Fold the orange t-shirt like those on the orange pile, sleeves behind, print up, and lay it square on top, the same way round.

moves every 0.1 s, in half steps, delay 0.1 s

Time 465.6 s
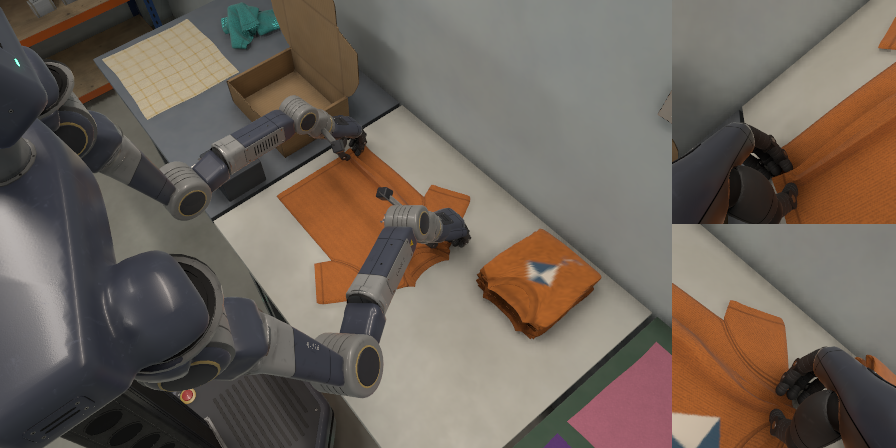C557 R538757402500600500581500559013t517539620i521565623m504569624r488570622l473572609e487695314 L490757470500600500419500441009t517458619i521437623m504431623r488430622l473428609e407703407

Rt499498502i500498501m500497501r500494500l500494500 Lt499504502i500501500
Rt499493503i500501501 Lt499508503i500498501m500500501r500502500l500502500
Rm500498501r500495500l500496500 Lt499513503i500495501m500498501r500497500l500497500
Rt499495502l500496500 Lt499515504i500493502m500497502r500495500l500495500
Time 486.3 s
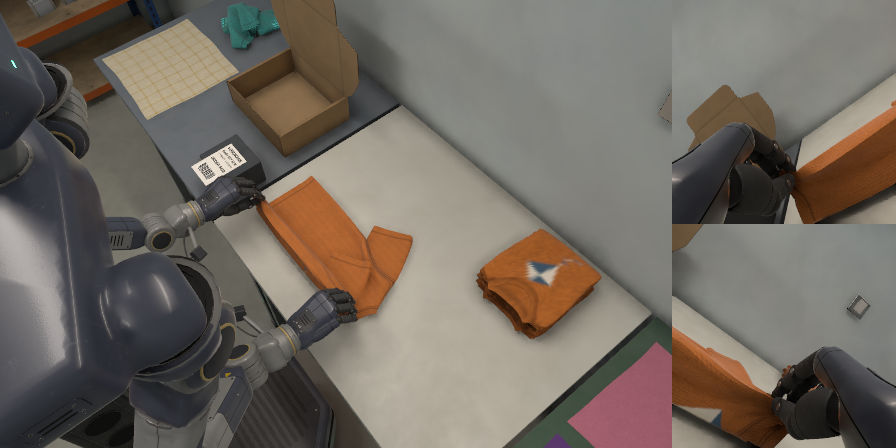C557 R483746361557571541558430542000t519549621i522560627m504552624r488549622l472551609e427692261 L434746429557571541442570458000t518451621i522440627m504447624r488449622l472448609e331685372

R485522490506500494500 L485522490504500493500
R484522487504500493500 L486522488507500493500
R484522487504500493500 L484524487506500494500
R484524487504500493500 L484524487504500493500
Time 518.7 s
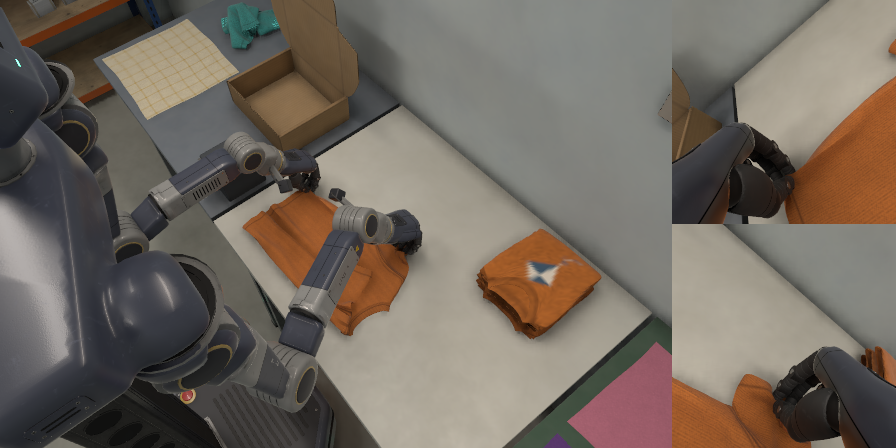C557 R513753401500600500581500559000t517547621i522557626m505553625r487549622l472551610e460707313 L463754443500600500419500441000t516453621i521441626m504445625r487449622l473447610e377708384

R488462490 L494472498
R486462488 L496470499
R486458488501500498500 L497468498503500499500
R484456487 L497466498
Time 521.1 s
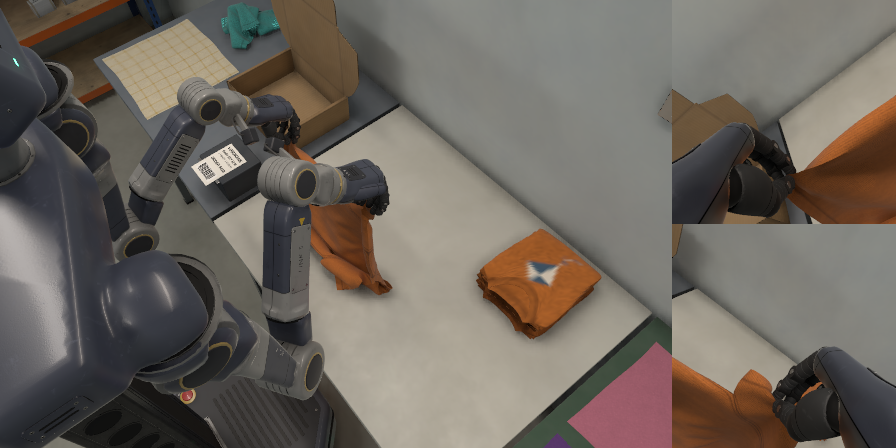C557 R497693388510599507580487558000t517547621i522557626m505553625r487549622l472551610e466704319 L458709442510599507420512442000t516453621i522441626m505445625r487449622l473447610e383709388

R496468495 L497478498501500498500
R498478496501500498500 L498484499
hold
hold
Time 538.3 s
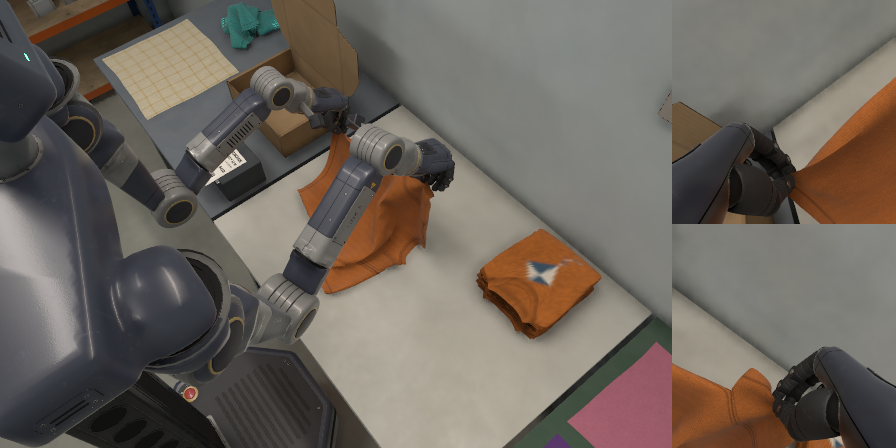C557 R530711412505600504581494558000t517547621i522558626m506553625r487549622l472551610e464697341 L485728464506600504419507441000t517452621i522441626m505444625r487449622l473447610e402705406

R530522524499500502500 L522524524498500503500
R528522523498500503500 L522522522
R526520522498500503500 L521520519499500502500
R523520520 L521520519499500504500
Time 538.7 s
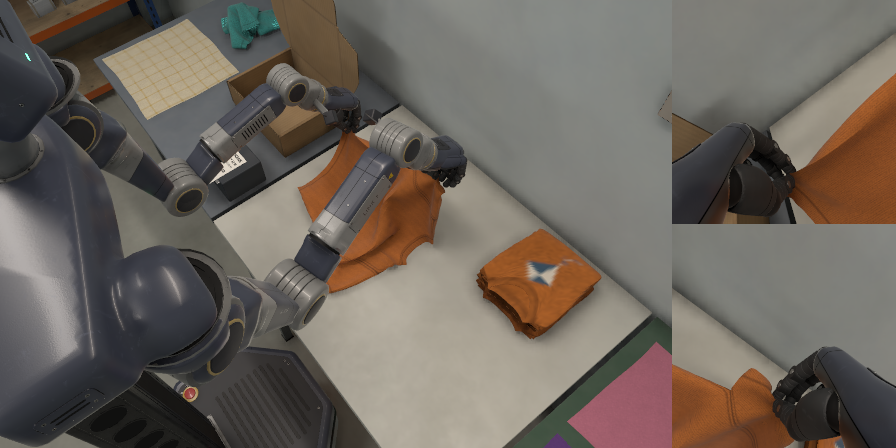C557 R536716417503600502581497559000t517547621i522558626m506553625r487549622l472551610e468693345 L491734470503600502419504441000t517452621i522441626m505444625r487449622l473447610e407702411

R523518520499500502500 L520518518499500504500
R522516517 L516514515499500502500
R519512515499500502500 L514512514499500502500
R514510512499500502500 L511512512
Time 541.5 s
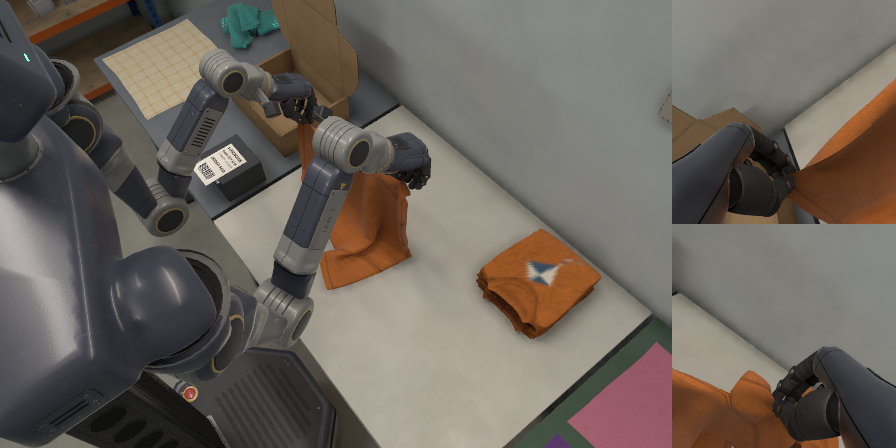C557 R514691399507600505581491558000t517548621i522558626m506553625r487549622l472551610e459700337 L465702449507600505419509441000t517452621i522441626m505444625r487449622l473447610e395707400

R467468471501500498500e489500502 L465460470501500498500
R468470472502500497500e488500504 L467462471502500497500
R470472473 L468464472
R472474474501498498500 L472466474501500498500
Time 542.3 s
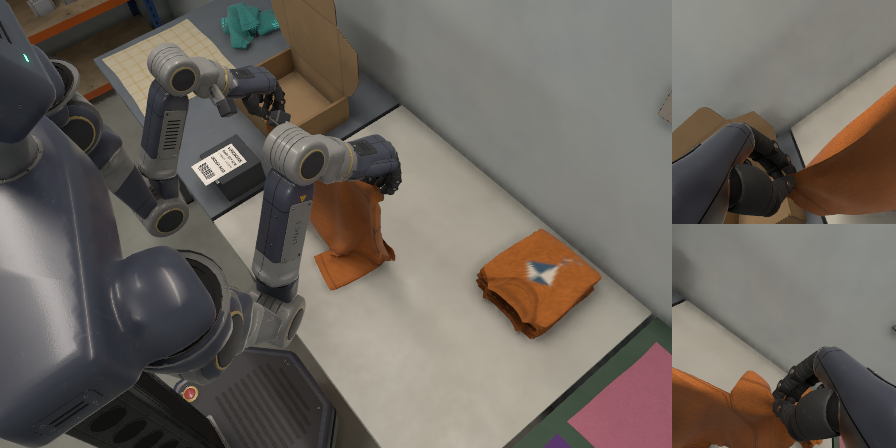C557 R501679388511599508580486558000t517548621i522558626m506553625r487549622l472551610e456700338 L453687438511599508420514441000t517452621i522441626m505444625r487449622l473447610e396707401

hold
hold
hold
hold
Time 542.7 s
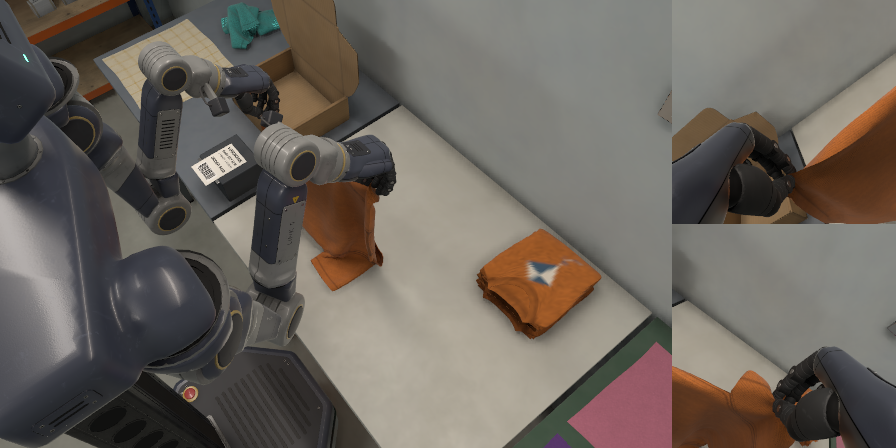C557 R500679387511599508580486558000t517548621i522558626m506553625r487549622l472551610e457700338 L451685437511599508420514441000t517452621i522441626m505444625r487449622l473447610e397707402

R508504506 L508506506
R518508512 L520512513
R523510515 L525516517499502502500
R525512517499500502500 L527516518
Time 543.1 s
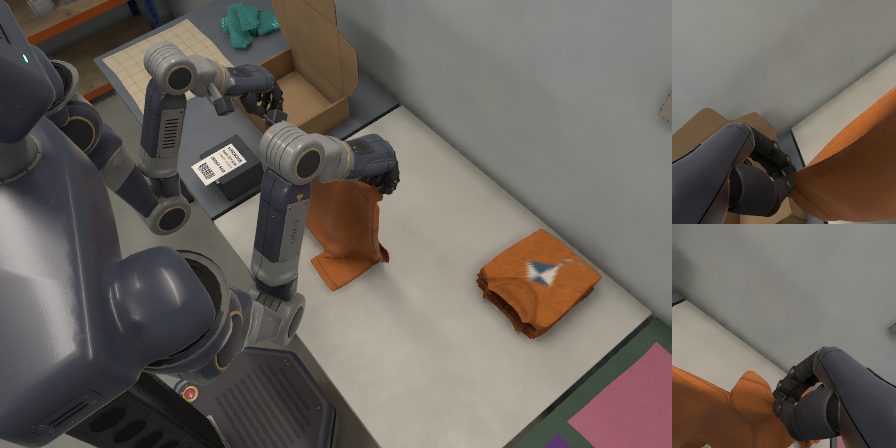C557 R503680389511599507580487558000t517548621i522558626m506553625r487549622l472551610e457700339 L454687439511599508420513442000t517452621i522441626m505444625r487449622l473447610e397707402

R525514517 L527520520499500502500
R525516517501500503500 L530522520
R527518518 L530522520
R528520519499500502500 L529524521500500500500
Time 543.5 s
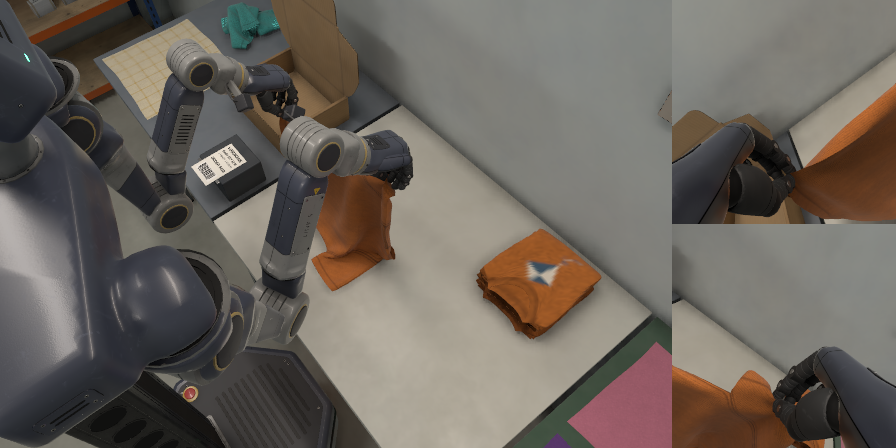C557 R509683394509599507580489558000t517548621i522558626m506553625r487549622l472551610e459699339 L461692444509599506419511442000t517452621i522441626m505444625r487449622l473447610e398707403

R528522519 L531528523499500502500
R528524519499500502500 L531532523
R528526519 L532536521499498502500
R527530520500500500500 L530538520
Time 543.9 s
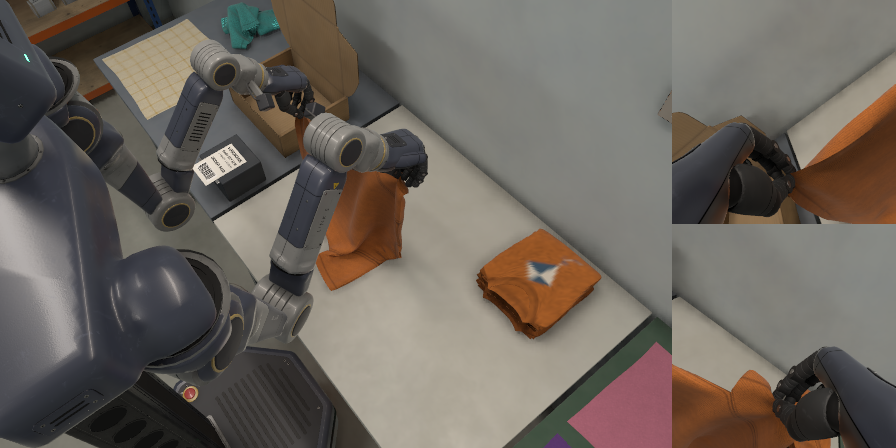C557 R515689398507600505580491559000t517548621i522558626m506553625r487549622l472551610e460699340 L468699450508600505419509442000t517452621i522441626m505444625r487449622l473447610e399706403

R526534519499500502500 L529540521502500501500
R527534518 L526544522501500503500
R528534519499500502500 L527546520499500502500
R527538520 L529546521
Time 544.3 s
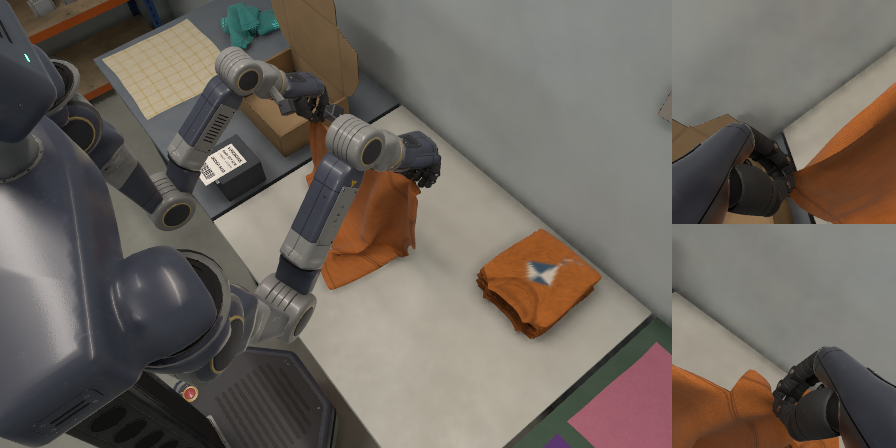C557 R522697403506600504581493559000t517548621i522558626m506553625r487549622l472551610e461698340 L475709455506600504419507441000t517452621i522441626m505444625r487449622l473447610e399706404

R527538520 L528546523499500502500
R527538518499500502500 L528546523
R527536518 L529544521
R527536520 L529544521500500500500
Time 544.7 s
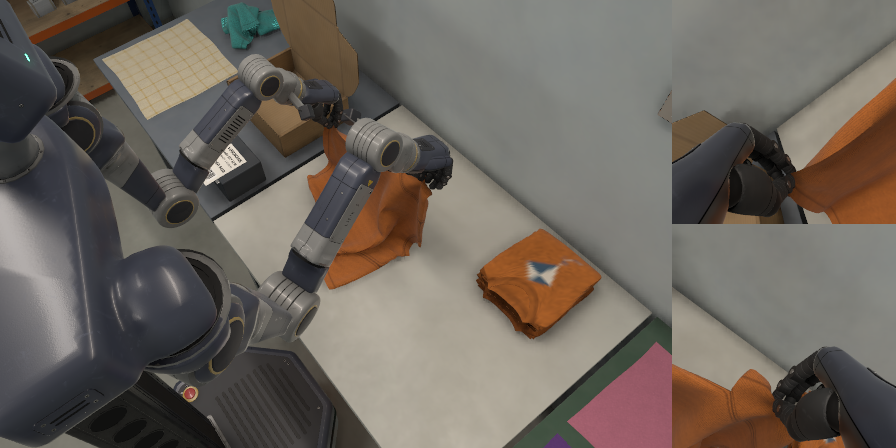C557 R528706408504600503581495559000t517548621i522558626m506553625r487549622l472551610e463698340 L482720460504600503419505442000t517452621i522441626m505444625r487449622l473447610e401705405

R526534519 L529542521
R525532517501502498500 L529540521
R525532517502500497500 L529538521
R525532517 L526536522502500497500
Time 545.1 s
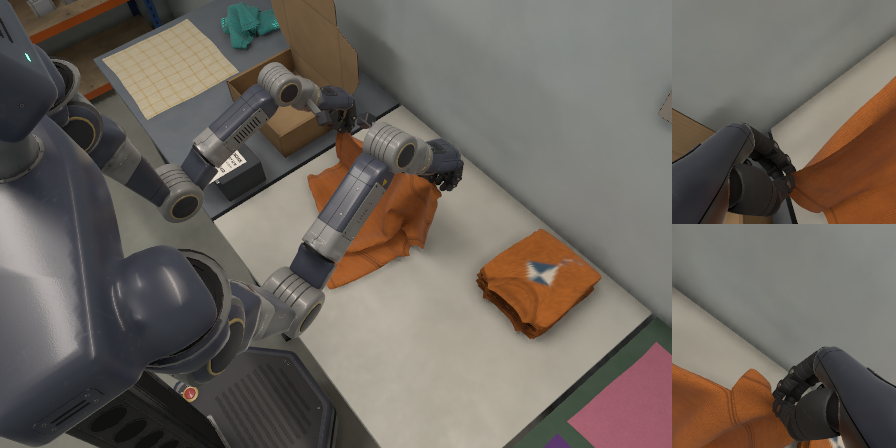C557 R534713413505600503581494559000t517548621i522558626m506553625r487549622l472551610e465697341 L489729465504600503419505442000t517452621i522441626m505444625r487449622l473447610e404704408

R523530515 L525534521
R521528516 L526532519
R519528515502502497500 L526532519
R520526513 L524530518504498498500
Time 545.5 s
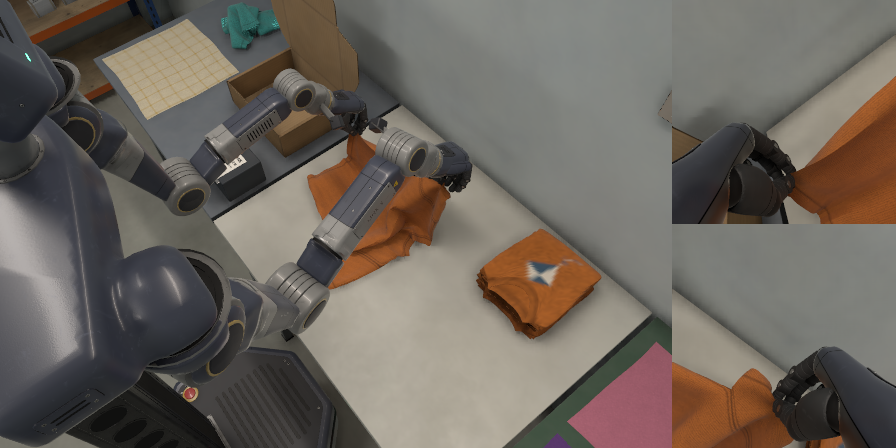C557 R539721417505600504581493559000t517548621i522558626m506553625r487549622l472551610e467695343 L495737470505600503419506442000t517452621i522441626m505444625r487449622l473447610e408702411

R518524512 L522528514
R517522511 L520524513501500498500
R515522510503500499500 L519522515501500498500
R513518509 L516520513
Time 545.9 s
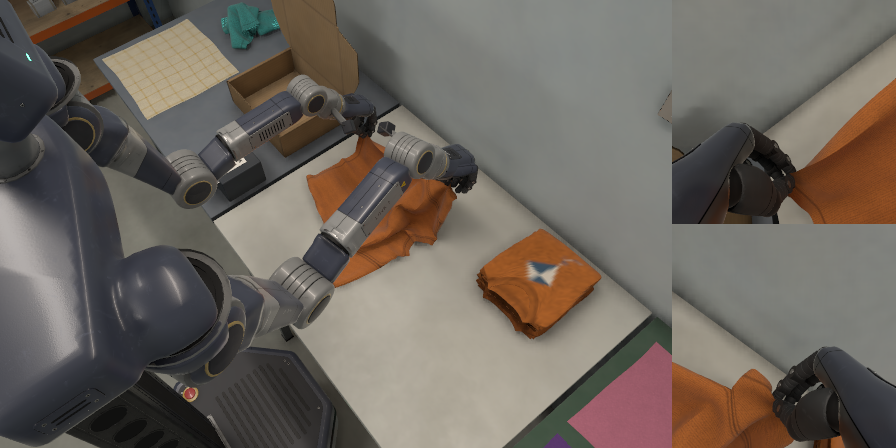C557 R544726420506600504581492558000t517548621i522558626m506553625r487549622l472551610e469694344 L500743474506600504419508441000t517452621i522441626m505444625r487449622l473447610e411700414

R507508504501500498500 L508510506501500498500
R501500498
L498498499
hold
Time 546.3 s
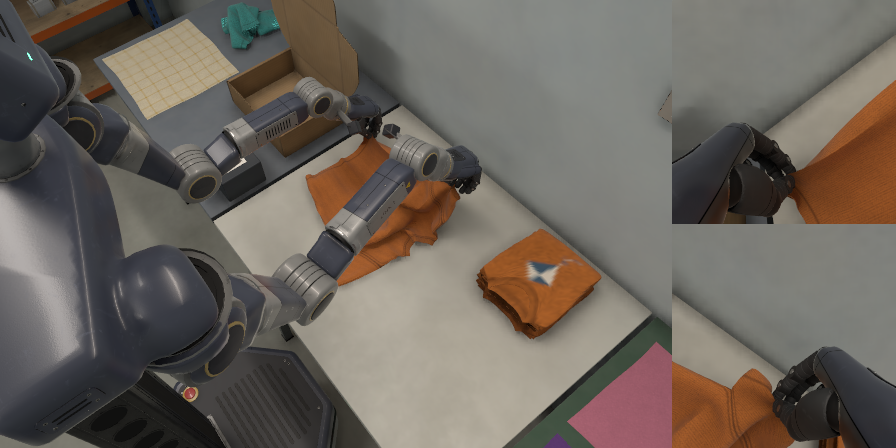C557 R545728421507600505581491558000t517548621i522558626m506553625r487549622l472551610e470693344 L502746475507600505419508441000t517452621i522441626m505444625r487449622l473447610e412699414

hold
hold
hold
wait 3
Re502508508 Le500512507
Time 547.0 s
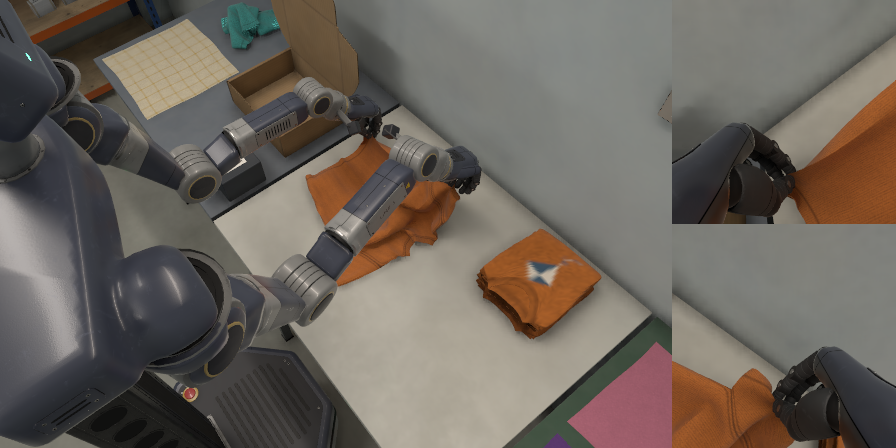C557 R545728421507600505581491558000t517548621i522558626m506553625r487549622l472551610e470693344 L502746475507600505419509441000t517452621i522441626m505444625r487449622l473447610e412699414

Re503518509 L498496499e500522507
R498496499e503522509 Le504526505
Re506522509 Le505526503
Re508526510 Le506530506
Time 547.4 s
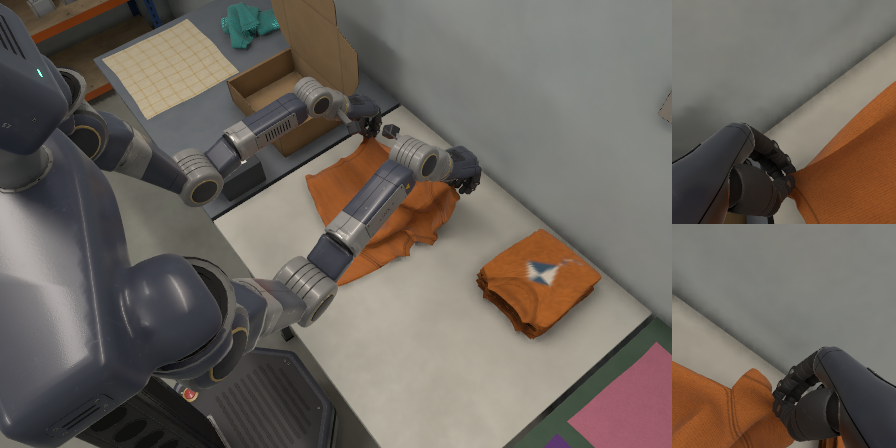C557 R545729421507600505581491558000t517548621i522558626m506553625r487549622l472551610e470698346 L502746475507600505419509441000t517452621i522441626m505444625r487449622l473447610e412705415

Re507528512 Le506534506
Re508528513 Le507534507
Re508528513 Le507534507
Re508526513 Le509532508
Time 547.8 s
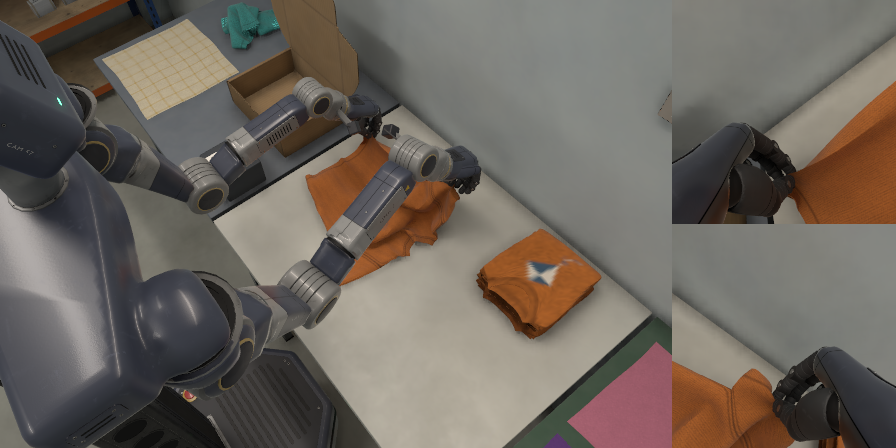C557 R545728421507600505581491558000t517548621i522558626m506553625r487549622l472551610e471705348 L502746476507600505419509441000t517452621i522441626m505444625r487449622l473447610e413713416

Re508524513 Le509530508
R499498497e508522510 Le507528507
Re508518510 L498500499e508522506
R501500498e506514509 Le507518504
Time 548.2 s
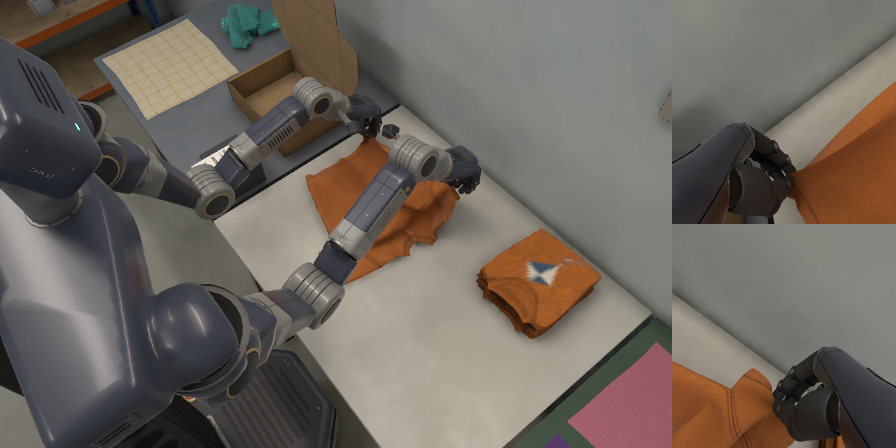C557 R545728421507600505581491558000t517548621i522558626m506553625r487549622l472551610e472711350 L502746476507600505419509441000t517452621i522441626m505444625r487449622l473447610e414720417

Re506510506
hold
hold
hold
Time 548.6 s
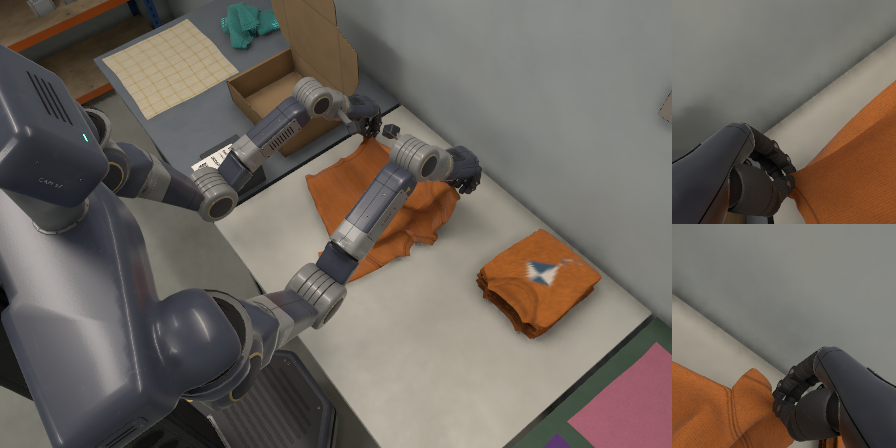C557 R545728421507600505581491558000t517548621i522558626m506553625r487549622l472551610e473712350 L502746476507600505419509441000t517452621i522441626m505444625r487449622l473447610e415721418

hold
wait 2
R503506502 L503502499499500502500
R510514507 L505506503497500505500
R515520510 L508506506496500507500
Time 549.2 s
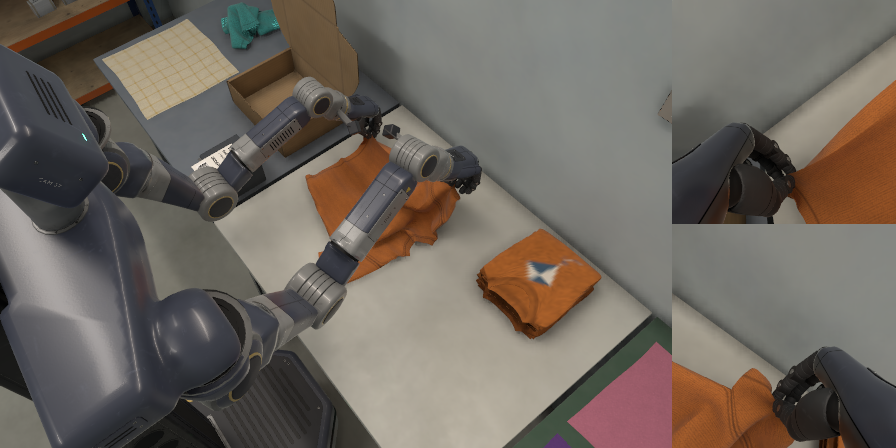C557 R546730422507600505581491558000t517548621i522558626m506553625r487549622l472551610e473712351 L502746476506600504419507441000t517452621i522441626m505444625r487449622l473447610e416720419

R518524512 L510508507496500507500
R520526513499498502500 L510510507494500508500
R522528514 L510510507493500510500
R522532514500500500500 L512510508493500510500
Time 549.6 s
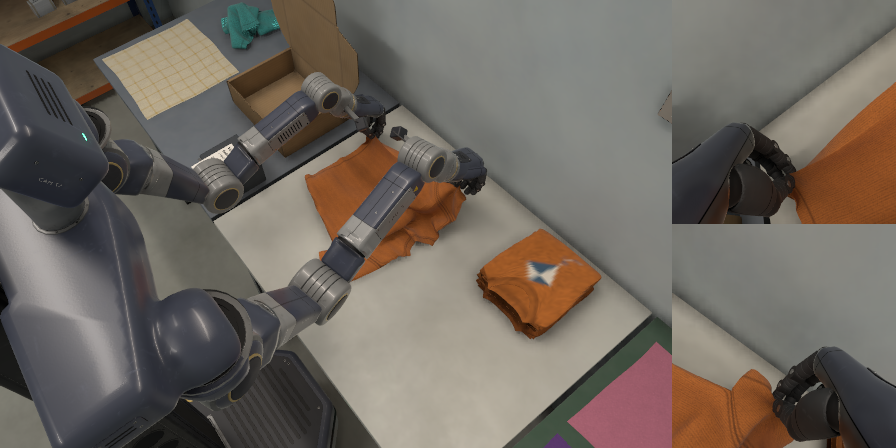C557 R550735425506600504580493559000t517548621i522558626m506553625r487549622l472551610e476709352 L505749477500600499419499441000t517452621i522441626m505444625r487449622l473447610e421716422

R522534514 L513510509493500510500
R522534514499500502500 L513510509493500510500
R523534515498500503500 L511510509493500510500
R522534514498500503500 L511510509493500510500
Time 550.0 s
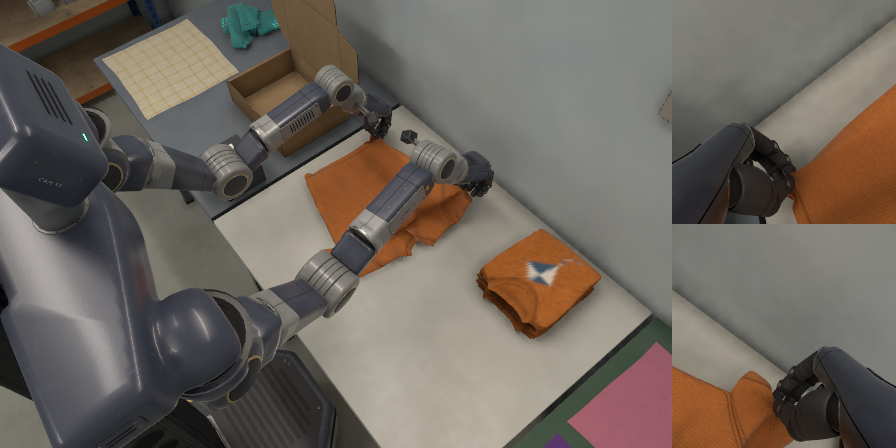C557 R555743429505600503581494559000t517548621i522558626m506553625r487549622l472551610e481704354 L507752479491599494419490442000t517452621i522441626m505444625r487449622l473447610e427709426

R518532512498500503500 L510508507493500510500
R514528512498500503500 L508508506493500510500
R512526510498500503500 L508506506494500508500
R512522508 L507504504496500507500
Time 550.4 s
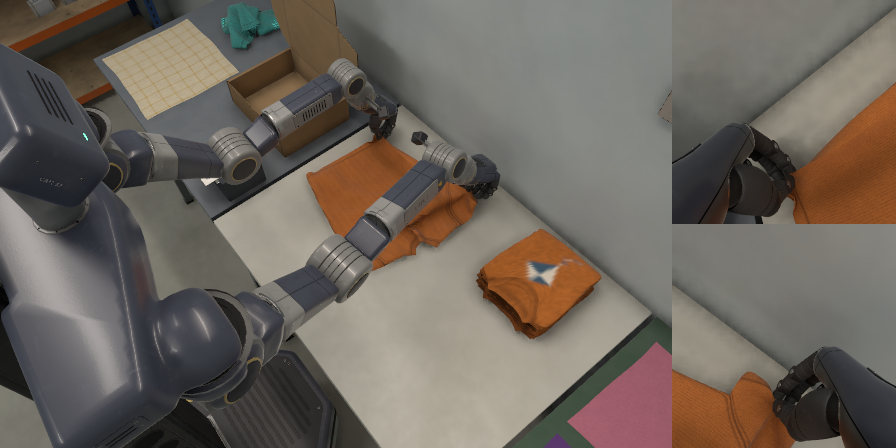C557 R560751433501600501581498559000t517548621i522558626m506553625r487549622l472551610e487694357 L509754481483598488421480443000t517452621i522441626m505444625r487449622l473447610e433701430

R508516503499500502500 L503504502497500505500
R502508497
L498498499
L498498499500500500500
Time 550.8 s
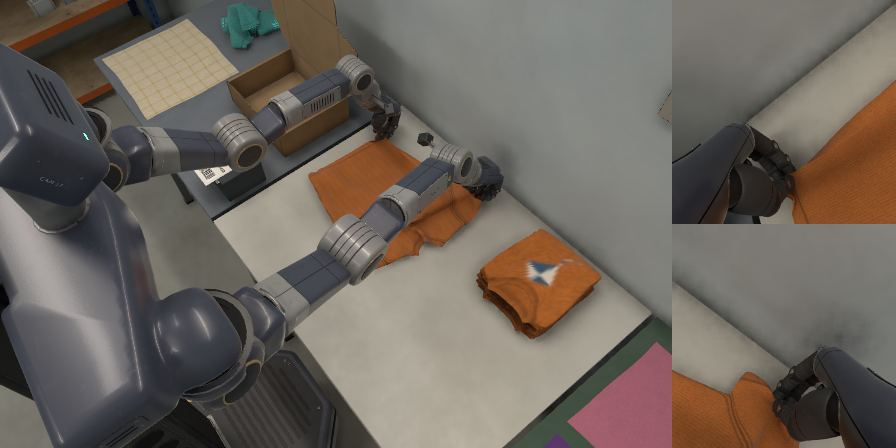C557 R562754434500600500581500559000t517548621i522558626m506553625r487549622l472551610e491687358 L511755482481597486421476443000t517452621i522441626m505444625r487449622l473447610e435697431

hold
hold
hold
hold
L495496497
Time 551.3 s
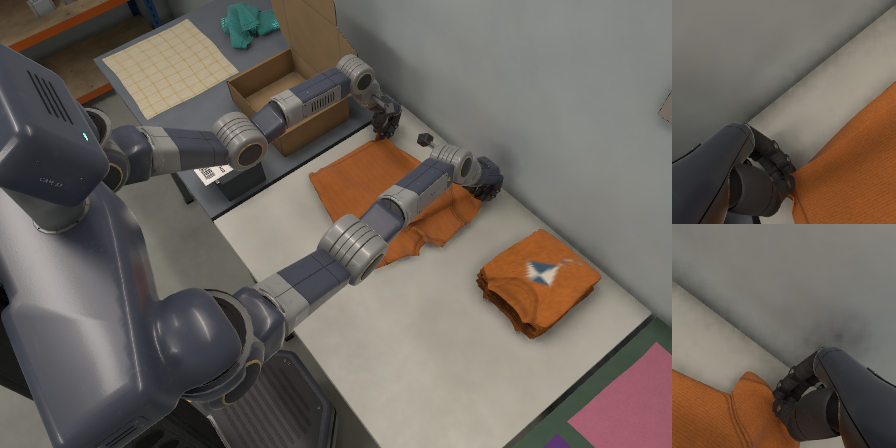C557 R562754434500600500581500559000t517548621i522558626m506553625r487549622l472551610e491687358 L511755482480597486421476443000t517452621i522441626m505444625r487449622l473447610e435696431

hold
hold
hold
Rt504533478i497472486 Lt505467478i497527487
Rt502524486i498478490m499492495r500502500l500502500 Lt503476486i498521491m499509495r500498500l499498500
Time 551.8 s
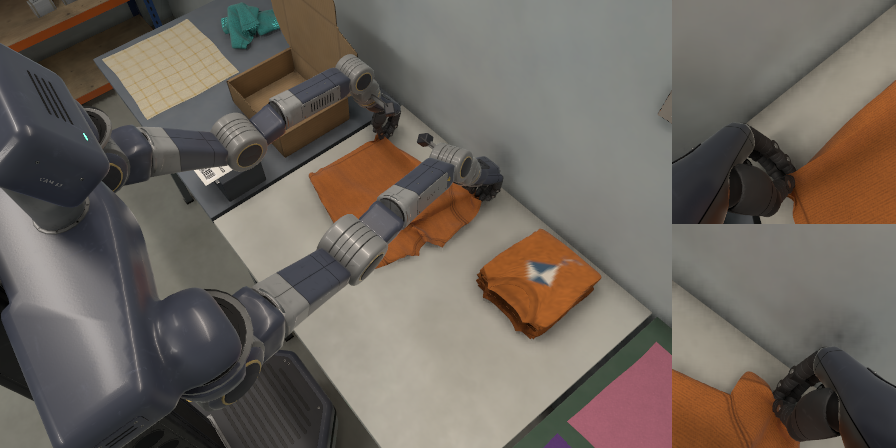C557 R562754434500600500581500559000t517548621i522558626m506553625r487549622l472551610e491687358 L510755482480597486421476443000t517452621i522441626m505444625r487449622l473447610e435697431

Rt499505498i498490496m499499499r500506500l500505500 Lt500495497i498510496m499503498r500495500l499495500
Rt498490503i500499499m499504500r500508500l500508500 Lt498510503i497502499m499498500r500493500l499493500
Rt499488503i502499499m500504501r500508500l500506500 Lt498513504i496500500r500494500l500494500
Rt498487503m500504501l500505500 Lt499513504i498501500m500498500
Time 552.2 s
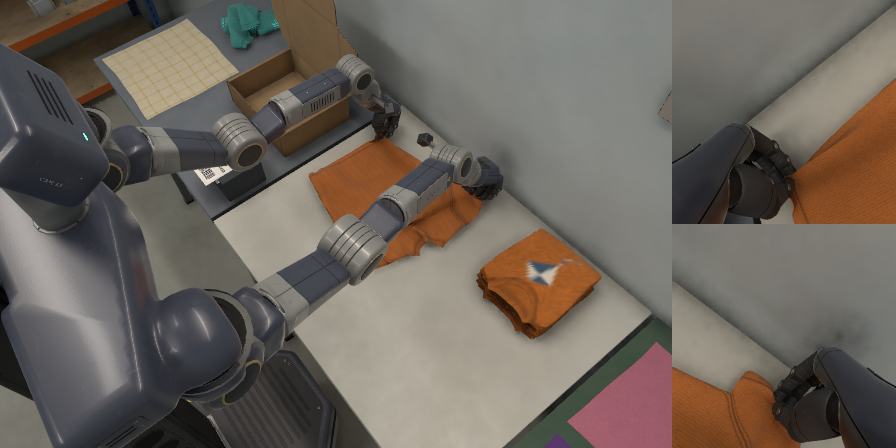C557 R562754434500600500581500559002t516540623i521557625m504557625r487556622l473558610e491687358 L510755482480597486421476443002t515460623i521443625m504443625r487443622l472441609e435697431

Rt499490502i500504500m500504501r500505500l500505500 Lt500510501i499497500m500496500r500496500l501496500
R494496494t500495500i500504500m500504500r500504500l500505500 Lt500505500i500496500m500496500r500496500l501496500
Ri500504500l500504500 L498496496t500501499i501497500r500497500l500497500
R493496493t500497499i500505500m500505499r500505500l500505500 Lt500503500i501495500m500495500r500495500l500495500
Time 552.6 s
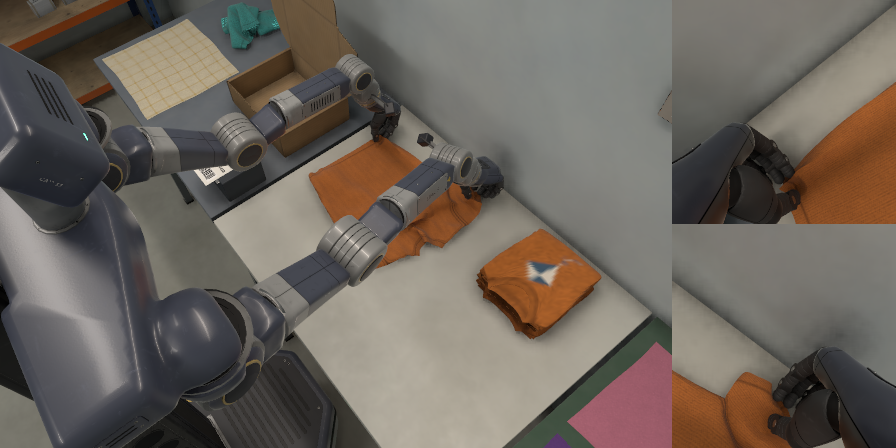C557 R561754434500600500581500559014t515532624i521561625m504561625r487562622l472563610e490688358 L510755482480597486421476443014t515468625i521439625m504439625r487438622l473436609e435697431

Rt500497500m500504500 L498496496t500503500
R494496494t500494500i500506500m500506500r500506500l500506500 L497494498t500506500i500493500m500494500r500494500l500494500
R494494494 Lt500503500i500497500m500497500r500497500l500497500
R493494496501500498500t500495500i500505500m500505500r500505500l500505500 L498494499t500506500i500494500m500494500r500494500l500494500
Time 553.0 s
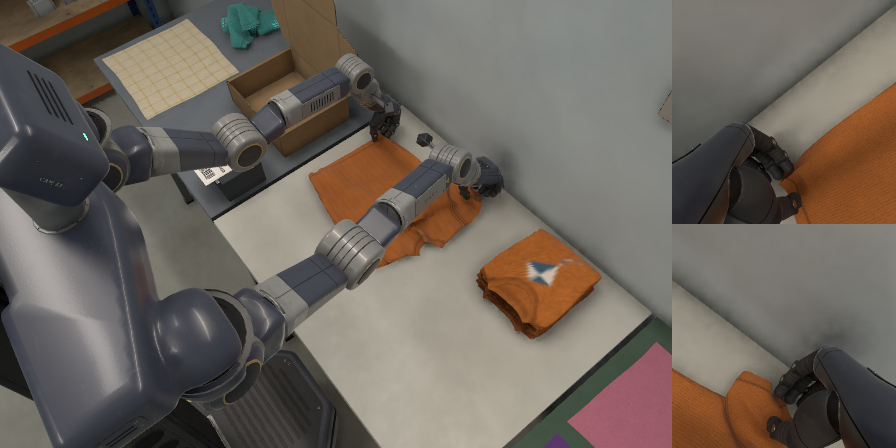C557 R561754433500600500581500559026t515527624i521567625m504567625r487568622l472569610e489691358 L510754482480597486421476443025t515473624i521433625m504433625r487433622l472430610e435697431

R493488496502500497500 L498490496t500503500i500497500m500497500r500497500l500497500
R493478493502500497500 L496478495502500497500t500507500i500493500m500494500r500493500l500494500
R491470489502500497500t500497500i500503500m500503500r500503500l500503500 L494470494504500493500t500504500i500497500m500498500r500497500l500497500
R488458490 L493458493507500490500t500507500i500494500m500494500r500494500l500494500
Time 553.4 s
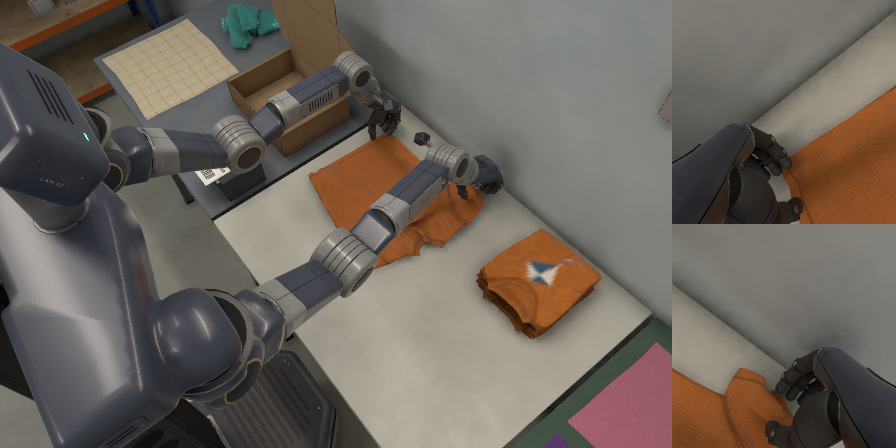C557 R560750432503600502581497559032t515524624i521570625m504571625r487571622l472573610e485697356 L510750482483598488421479443036t515479624i521427625m504427625r487426622l472425610e433700430

R486454488 L491456492507500490500r500496500
R491470492 L492470494m500496500
hold
hold
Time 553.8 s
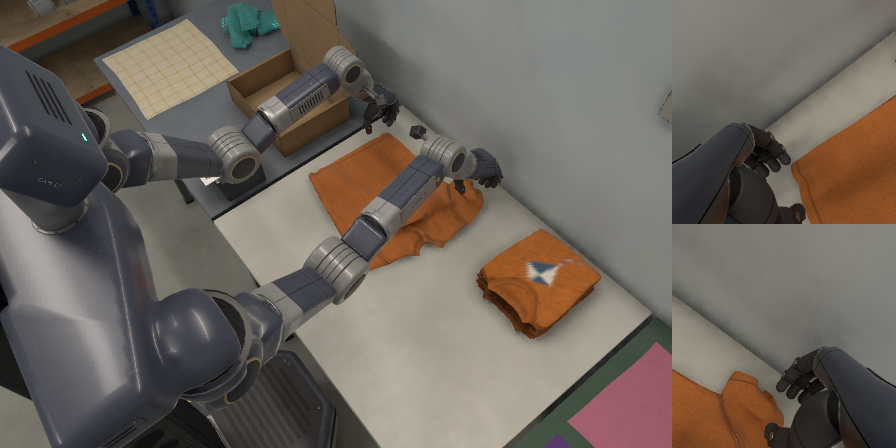C557 R558744431503600502581497559036t515522624i521572625m504573625r487573622l472575610e483699356 L509744481487599491420484442045t515483624i521423625m504423625r487423622l472421610e430704429

hold
L499498497
R498496496
hold
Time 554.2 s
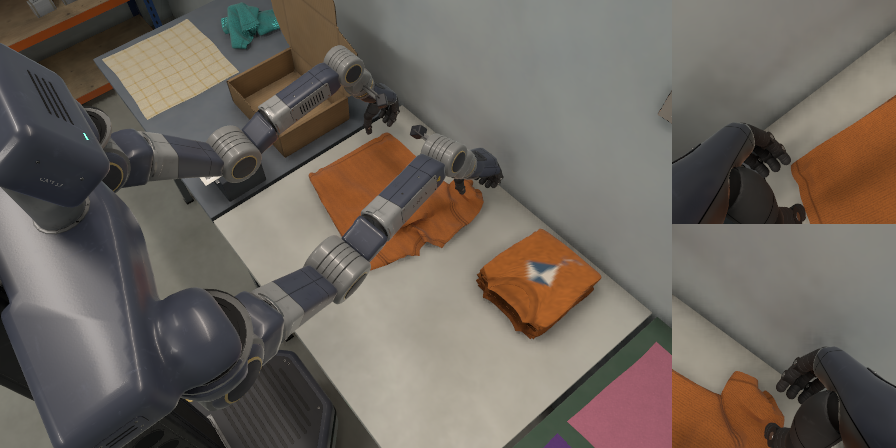C557 R558743431503600502581497559036t515522624i521572625m504573625r487573622l472575610e483699356 L509744481487599490420484442045t515483624i521423625m504423625r487423622l472421610e431704429

L499498497
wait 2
L499498497
hold
R494494494t500491500i500508500m500508500r500508500l500509500 L498494496503500499500t500508500i500492500m500492500r500492500l500492500
R488490490502502501500t500484500i500515500m500515500r500515500l500515499 L493490493t500516500i500484500m500484500r500484500l500485498
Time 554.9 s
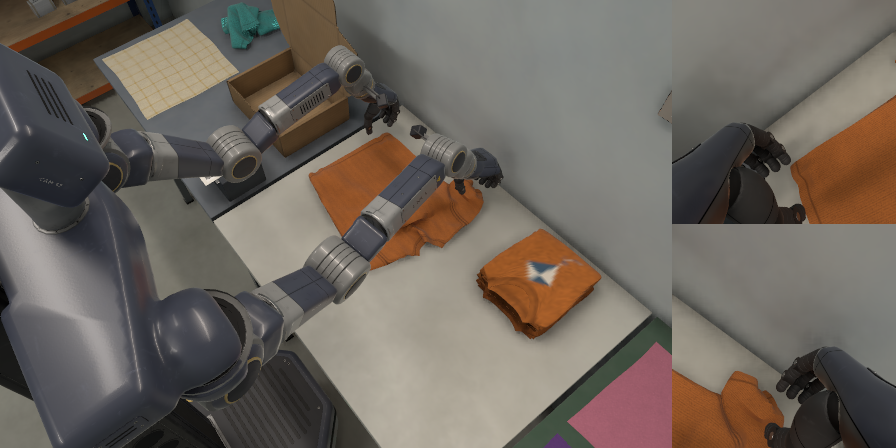C557 R558743431503600502581497559036t515522624i521573625m504573625r487573622l472575610e483700356 L509744481487599491420484442046t515483624i521423625m504422625r487422622l472420610e430704429

R484486485502504501500 L489488488501500498500t500523500i500477500m500477500r500481500l500481495
R480482480499504502500 L487488487502500497500t501522498i500481499m500479500r500482500l500483493
R478482478499504502500 L487488487502500497500l500491495
R475484476499504502500l500501500 L487490487502500497500i500495499r500491499l500495497
